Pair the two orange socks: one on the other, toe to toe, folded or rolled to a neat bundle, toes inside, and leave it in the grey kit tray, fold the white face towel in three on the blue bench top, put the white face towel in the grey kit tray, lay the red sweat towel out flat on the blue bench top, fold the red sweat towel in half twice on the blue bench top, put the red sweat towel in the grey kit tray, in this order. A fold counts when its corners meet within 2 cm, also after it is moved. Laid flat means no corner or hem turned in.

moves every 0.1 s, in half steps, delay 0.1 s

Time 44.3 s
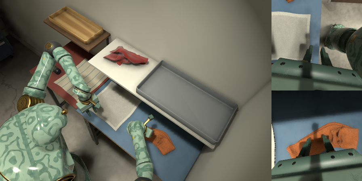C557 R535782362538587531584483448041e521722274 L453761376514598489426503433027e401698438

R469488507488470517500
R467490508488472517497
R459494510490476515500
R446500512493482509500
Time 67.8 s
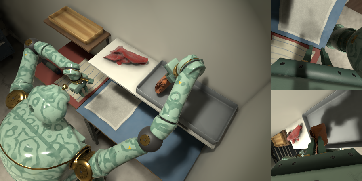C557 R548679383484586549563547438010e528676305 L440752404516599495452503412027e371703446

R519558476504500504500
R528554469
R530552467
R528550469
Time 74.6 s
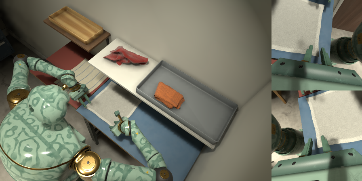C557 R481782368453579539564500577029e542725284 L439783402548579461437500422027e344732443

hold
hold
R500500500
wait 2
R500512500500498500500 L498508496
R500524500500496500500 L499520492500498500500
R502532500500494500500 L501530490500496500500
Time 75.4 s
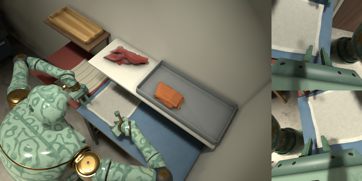C557 R481784368452579539563500578029e542726285 L439784401548579461437500422027e344733443

R502534500500494500500 L501534492
R502526500 L501526494
R500514500 L500514498
hold
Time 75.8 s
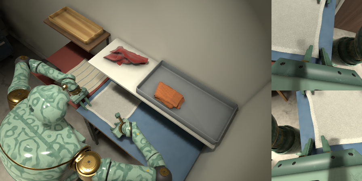C557 R482790368451579537561500580029e542728286 L440790400548579462438500421027e345736442

L498502500500498500500
hold
hold
R500504498498500500485 L500502500500500500487
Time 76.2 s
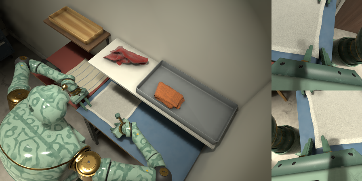C557 R482790368451579538561500580029e542728286 L440790400549579462439500421027e344736442

R504504502 L504502504
R507502507498500500472 L505502509500500502474
R507502511 L509502511
R507504511 L509504511
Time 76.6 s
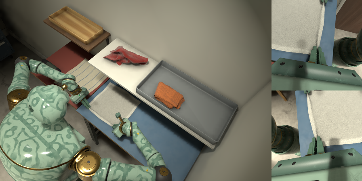C557 R483790369451579537560500580004e542728287 L441790401549579462439500421003e345736443

R505504507
hold
hold
R506492505 L505492507500500502500
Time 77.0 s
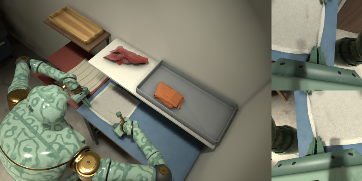C557 R483790370451579537560500580004e542728288 L441790402549579462439500421003e346736443

R511480511496502502500 L511480511500500504500
R518466522492502503500 L520466520495500508500
R523456529487500507500 L525458531493500511500
R530456537479500510500 L532456542486500519500
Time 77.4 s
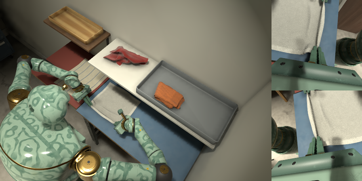C557 R487784375449580533561506579004e542725292 L445784407545580459439494421003e350733445

R536460542470500515500 L537460548479500526500
R539472544466498518500 L541472551476502532500
R536486542466498518500 L539486548476502532500
R528496535472498513500 L532496538481502524500
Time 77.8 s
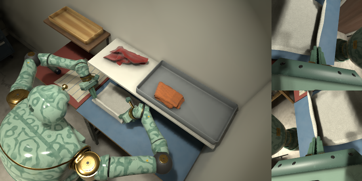C557 R494778383440579515558529576004e542723307 L452778416529580447441471424003e367730447

R518502522481498508500 L520500524488500515500
R507502509 L509502511493500507500
hold
R500500498
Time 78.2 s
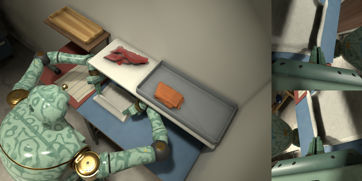C557 R497778387436576506555541572004e540723313 L456778421521577440444459428003e373730447

hold
R500500500498500502500 L498500500500500502500
R504504504496500502500 L500504502498500504500
R507512513492500503500 L501510506495500508500
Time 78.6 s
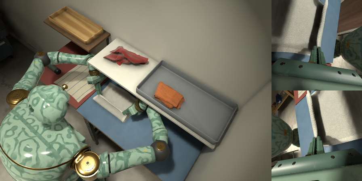C557 R497778387435576505555542572004e540723314 L456778421520577440445458428003e374730447

R512522523485498504500 L503520510491502511500
R517528530481496506500 L505528513486502515500
R519528530481498506500 L506530515486502515500
R517524528485498506500 L508526517491500511500
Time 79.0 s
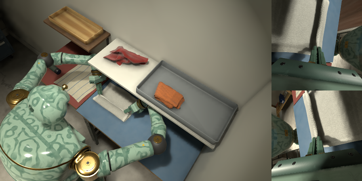C557 R500783393432573495552552567004e536726327 L457784423513573433448448432003e381732446

R512516519492498503500 L507518513495500508500
R507510511496500502512 L505510509498500504513
hold
L500500500
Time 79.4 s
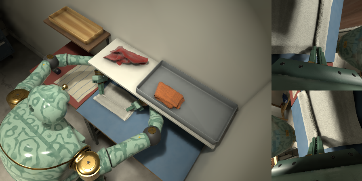C557 R503787397430571491550558564016e532728333 L459787426510571430451443435016e385733445

hold
hold
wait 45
R500500500 L500498500
R504498504 L503498506
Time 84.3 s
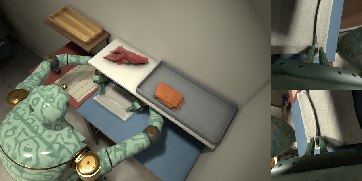C557 R503787397430571491550558564016e532728333 L459787426510571430451443435016e385733445

R509496513 L509496513
R518494524504500498500 L518494522502500496500
R525492533509500495504 L525492531507500493503
R528492537519498490500 L530492537514496483500
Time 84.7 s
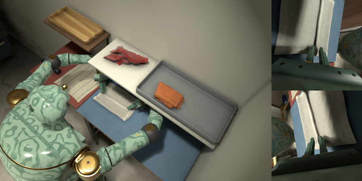C557 R507786402431572493551555566020e530728337 L462786431512572432449445433019e389732445

R532494540532498485504 L532494540523494474504
R532494542542500482500 L532494542530492467500
R533494544546500481503 L534494542534492463504
R532494542546498481500 L534494542534492461500
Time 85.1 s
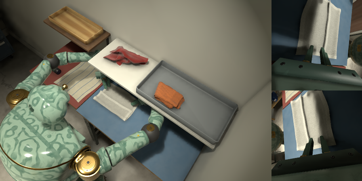C557 R514784411440579514555528579027e532727334 L470785440532580449443473422027e384732446

R528494537542498482500 L530494537530492465500
R521494528534500488500 L521494528523494474500
R514496518523500492500 L514496518514496483500
R507498507511500495500 L507498509507498491500
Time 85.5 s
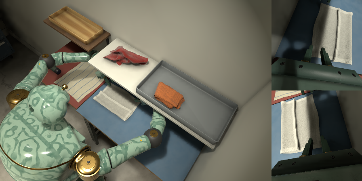C557 R518784417448579533556502583027e534729329 L475784447549580465444498417027e378734446

hold
R500498500
hold
R498500500 L498500498
R498508500502500502500 L498508498498498498500
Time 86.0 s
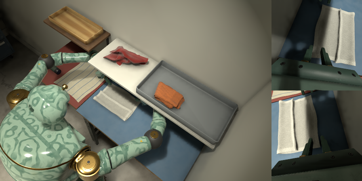C557 R519784418449579534556500583027e534729329 L475784447551579466444500417027e378734446

R500518500 L500518496498498496500
R502526500504500504500 L500526496496498496500
R500530500 L500528496496500496500
R500522498 L500522498
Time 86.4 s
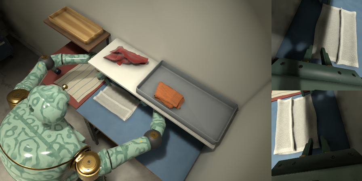C557 R519788418447577535556500583027e533733329 L475789447553577465445500416027e377738446

R498510498 L500510500
R498506498
hold
hold
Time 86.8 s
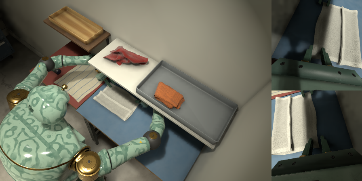C557 R519790418446576536556500583026e533733329 L475790447554576465445500417027e377739445

R498504498500498500488 L496506496500498500490
R495504493 L495506491500498500490
R491506489500500500475 L493506489500500502491
R491506487 L492506485500502502491
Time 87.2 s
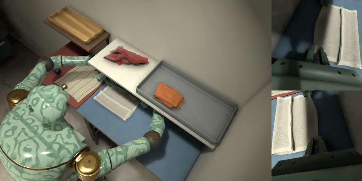C557 R518790417446576536555500583003e534734328 L474790446555576465446500416008e375739445

R493508489 L493506489500500502495
R497510494 L496508496
L498508498
hold
R498508498
hold
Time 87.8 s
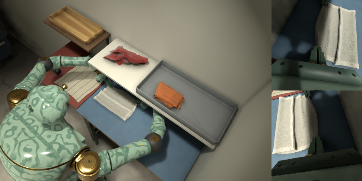C557 R518789416446576536555499583003e535734326 L474790444555576465446500416004e374739446

hold
R495498493 L495498493502502502500
R491488489498500498500 L491486489
R484472480500500496500 L484472482504500500500
R479462472502500496500 L477462471504500496500
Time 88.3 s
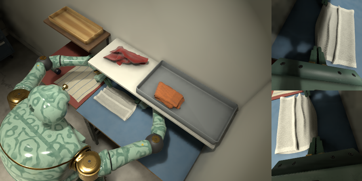C557 R515786413448577536555498583002e537732323 L471786441554577466445502416004e372737446

R472460463505500494500 L472458463507502495500
R466462458507498493500 L466458458509502495500
R461468452511498491500 L461466454513502491500
R459474447513500489500 L457478449513500489500
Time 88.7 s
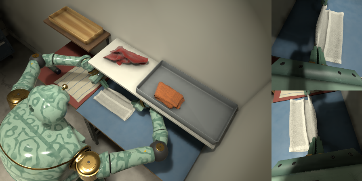C557 R509779405451578540555491583002e541727311 L465779433558576471445510417004e361733446

R459486447513500489500 L459490449513500489500
R463498450513498491500 L463498454513500491500
R472504463509498495500 L472504465509500493500
R482504476506500497500 L482504478505502494500
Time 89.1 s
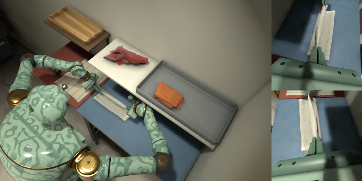C557 R501778394456576548554480582002e542726299 L458778424563575478446521418004e351733445

R491504489 L491502489502502498500
hold
R500500498 L498500500
hold
hold
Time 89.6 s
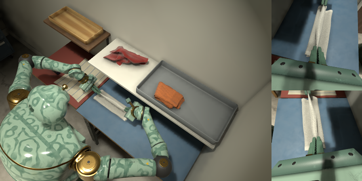C557 R500778393457576549554478582002e542727297 L457778422563574478446522419004e350733444

hold
R497504494502500496500 L496504496502500498500
R490508485505500494500 L491510491504498496500
R483516474507500495500 L486516484507498495500
R477522467509500495500 L480522478509500493500
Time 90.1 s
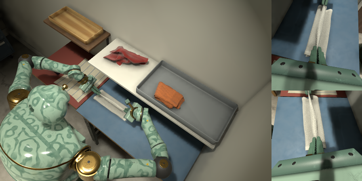C557 R499780391459576550553475581002e542727294 L455780421565573480447525419004e348735444

R476524465509500493500 L479524476509500493500
R477522469507498495500 L480520478507498493500
R484516478504498496500 L486514484
R491510487502500498514 L489510489502500498512
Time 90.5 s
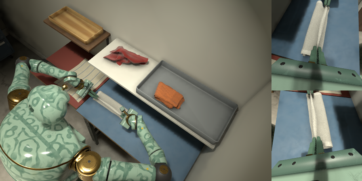C557 R494785384461574554551468580002e542730289 L451785416569571484449532420004e344738442

R495504493 L495506493
hold
hold
hold
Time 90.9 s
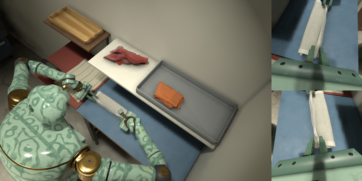C557 R493786383462574555551468579016e542730288 L451786415569571485449533421016e343738441

R495498493 L495498493
R490498485 L489496487
R484496476500502500500 L482494478500498502500
R479494472498506500504e500492484 L477494471500496504505
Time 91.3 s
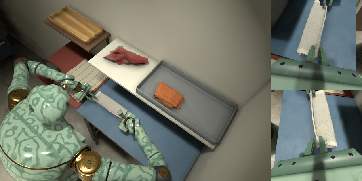C557 R491785380462574555552468579016e541730286 L449786412569571485449532420016e342738441

R486492478490516503500 L482492480495488512500
R495488491479526504507 L491490493490480519511
R510486505469540505500 L503488510487470529500e546484519
R518486516463552506508 L510486521484462536508e566480523
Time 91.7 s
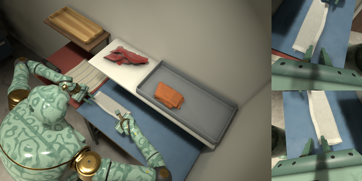C557 R490783378471581551567480571028e542728289 L446784411560579489458520412028e346737443

R524486523463558508500 L513486528482456536500e568482519
R522486522467560510500 L515486528482452532500e563482517
R520490520475562511500 L513490526481446524500
R518496518483564512500 L512494521482440514500
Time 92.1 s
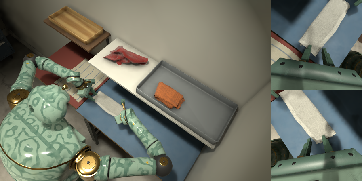C557 R495781383484590540593500537036e542725301 L450781417543590495491499400036e359733446

R516498516491566513500 L512498521485434506500
R515500514495566513503 L512500519486432502503
R516500516497568514500 L512500519486430500500
R516500516497568514500e496504522 L510500519488430501500
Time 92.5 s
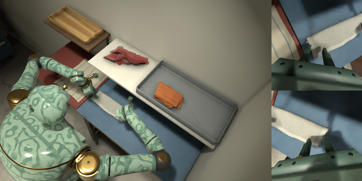C557 R499781386494592540598512487039e542727305 L452781421540591505540487409039e363736446

R514500516497566514500 L510500519488434501500
R513500513497560512500 L510500517488440501500
R509500509497544508500 L507500513490454499500
R507500507499528506500 L503498508494470499500
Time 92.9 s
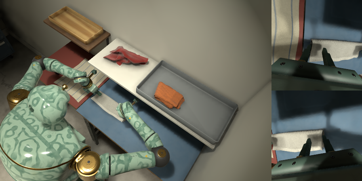C557 R502781390503592538583519447039e541728309 L454781425536592513575480436039e368738446

R502498502500514502500 L502498502498486500500
L500500500500496500500
R500498500500500500500 L498500500
hold
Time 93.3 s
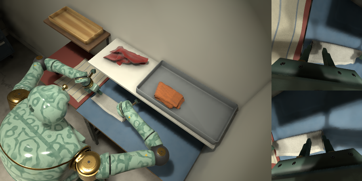C557 R502781390504593538579520442039e541728310 L454781426535592514579479442039e369738446

R498500498 L498498496
R487500491494500499500 L493498487499502506500
R471500485486500500500 L487498474497502514500
R452498475478498502500 L476498457492504521500
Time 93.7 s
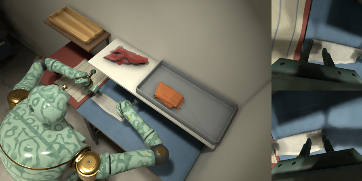C557 R499781388504594533579518441039e540728313 L453781423531594513579482442039e371737446

R437498465472498503500 L468500442489506527500
R434502461472498503500 L465502436491506527500
R440510457474498503500 L467508436493504525500
R454522459484500502500 L472520447494502517500
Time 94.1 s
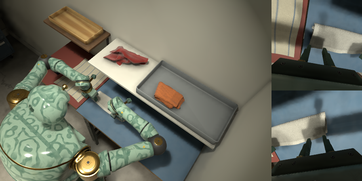C557 R486782380502599514579507439039e537726323 L446782410513599506579493440039e379735446

R469530467492500501500 L480530462
R488532483 L490534481
R502530500 L502530500
R515520514 L513520513
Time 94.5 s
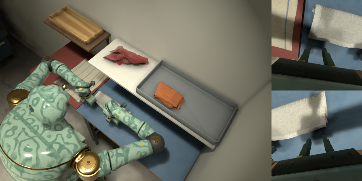C557 R483789376501599510579505439039e536730324 L444789405510599504579495439039e380739445

R520508520 L520508520
R520502520 L520502518
R518500516 L520500516
R517498512 L517498512
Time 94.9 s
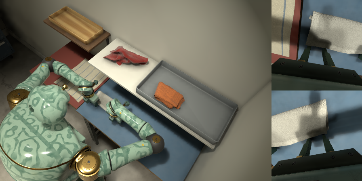C557 R487790381501600510579505439039e536730324 L448790409509599504579495439039e382739445

R513498507 L511498507500500500500
L506498503
R500496500 L502496500
R494490495 L494490495
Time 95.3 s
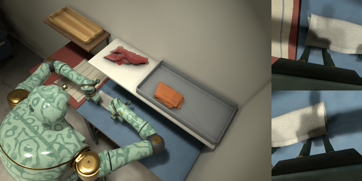C557 R489790382501600510579505439039e537729323 L450790410509599504579495439039e383739445

R491482491 L491482491
R492472495502500500500 L490472497
R498462504504500500500 L493464505502500496500
R515466514512502499500 L504466523505498488500
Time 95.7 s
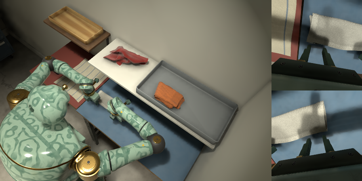C557 R488784381501599512579506439039e537727323 L449785410511599505579494439039e381736446

R534476520520502498500 L512474538506498481500
R548488525528502497500 L519488548509496473500
R554494526530502497500 L521496551509496471500
R544498521526502497500 L516498542509496475500
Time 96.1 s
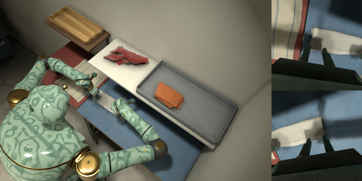C557 R498781387503595532578518440039e540728314 L452781421530595512579482441039e373736446

R531498513518502498500 L511496529508498483500
R513498505e504498484 L505498513
R504500502504500500500
R500500500 L500500500
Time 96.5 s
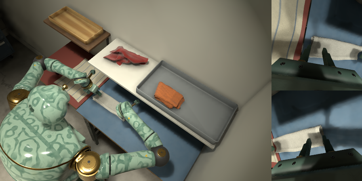C557 R501781388504593538578521441039e541728309 L453781424535593514578480441039e369738446

hold
hold
hold
R502510498 L500510500498498498500
R508524499498498498500 L500524502
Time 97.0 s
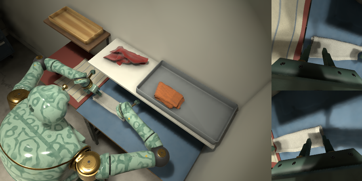C557 R501781388503592538578521441039e541729309 L453781424535593514578480441039e369738446

R510536499 L500538502500496498500
R510540499 L500540502
R506532497 L498530500
R502518498 L498516500
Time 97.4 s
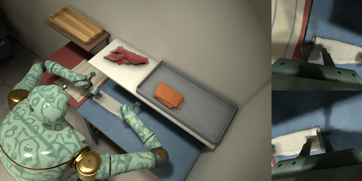C557 R503789388504593537579520442039e541733308 L454790425536592515579479442039e367743445

L498508500
hold
L500504500
hold
R500502500500498500481 L500504500498500500482
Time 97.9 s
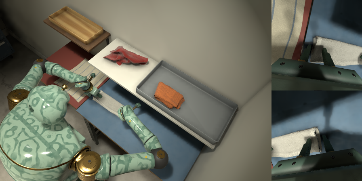C557 R503790388504593538579520442039e541733308 L453790425536592515579479442038e367743445

R496502504 L504504496
R489502509500500500465 L511504491500500500461
R487502511 L513500489
R489504509 L511502491
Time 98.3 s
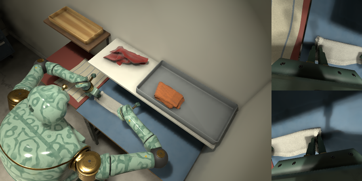C557 R502790389504592538579520442008e540733310 L455790423536592515579478442006e370744445

R491502505 L509504493
hold
hold
hold
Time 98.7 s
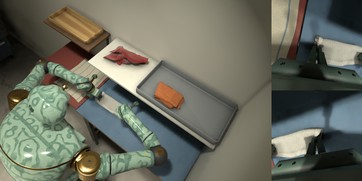C557 R501790390504592538579520442008e540733311 L456790422536592515579479442006e371744444

R498494500 L498494500
R500484500 L498484500
R500472500 L500472498
R498462496 L500460496
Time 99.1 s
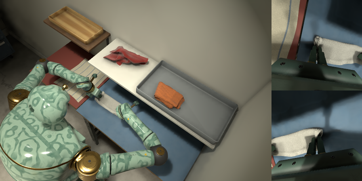C557 R501787390504593538579520442007e540732311 L456787422536592515579479442006e372742445

R499452488502500502500 L502452486498500498500
R499446476504502504500 L503448474496500498500
R500444460505502509500 L504446460494502495500
R502444448507502511500 L506444448493502493500
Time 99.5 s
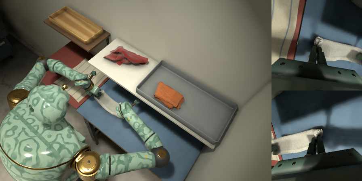C557 R501775385501592540578524442007e542727304 L457776417538592512578475443006e375737446

R507448438507502511500 L508448441493502491500
R512450431507502511500 L513450435493502491500
R520452426507500511500 L524452430493502491500
R532456425505500509500 L534456427493502493500
